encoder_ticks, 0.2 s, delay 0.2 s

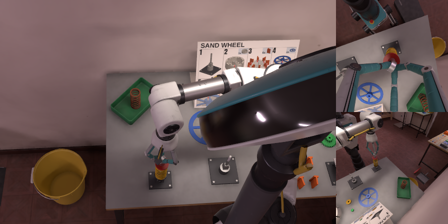R joints 112 32 -90 116 -73 92 -117, 374 -21 212, 0 1 -100, 93 37 1, 3, tips 0 -7 197, 1 8 195, -2 8 196. Torso joints 310. Base. Camera -70 229 1415, 44 -25 -87, -40 -91 6
3319,2409,1023,3365,1221,3089,712,3,0,-7,197,1,8,195,-2,8,196,310,0,0,2048

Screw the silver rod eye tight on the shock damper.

3382,2407,948,3365,1254,3036,1376,69,0,34,175,-38,-22,166,38,-22,166,312,0,0,2048
